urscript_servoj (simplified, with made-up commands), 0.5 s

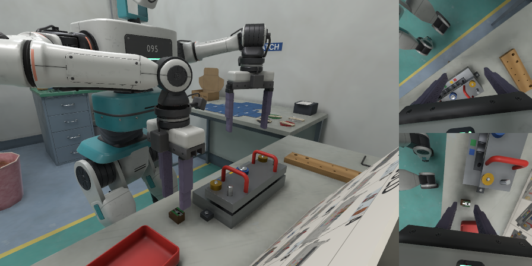R joints 86 52 -93 110 -95 85 159, 432 -227 61, 0 0 -100, 98 -19 0, 50. L joints 103 26 -98 96 101 -87 -150, 459 86 150, 0 0 -100, 62 78 1, 110. Torso joints 319. Base. Camera 699 -528 344, -53 78 -32, 82 57 1
right: servoj([1.4976, 0.9004, -1.6226, 1.9132, -1.6500, 1.4781, 2.7801])
right: rq_move(155)
left: servoj([1.7917, 0.4483, -1.7111, 1.6708, 1.7587, -1.5104, -2.6137])
left: rq_move(36)
set_torso([0.319])
set_base([0.000, 0.000, 0.0000])

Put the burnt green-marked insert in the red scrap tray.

right: servoj([1.4824, 0.8977, -1.6271, 1.9091, -1.6651, 1.4662, 2.7804])
left: servoj([1.7859, 0.4475, -1.7145, 1.6698, 1.7569, -1.5075, -2.6133])
